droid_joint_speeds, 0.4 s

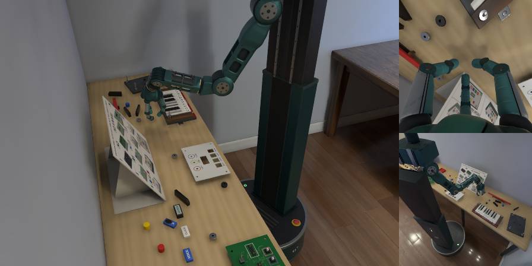R joints 38 22 84 -36 -78 -128, 406 -352 102, -1 -9 -100, 3 100 -9, 31, tips 0 -24 153, 20 12 153, -21 12 152. Torso joints 756. Base. Camera 1091 861 954, -50 -64 -58, -77 64 -3

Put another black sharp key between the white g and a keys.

[-0.64, -0.04, 0.06, -0.08, -0.21, 0.21, 0.79, 0.000, 0.000, 0.000, 0.000, 0.000, 0.000, 0.000, 0.000, 0.000, 0.000, 0.000, 0.000, 0.000]
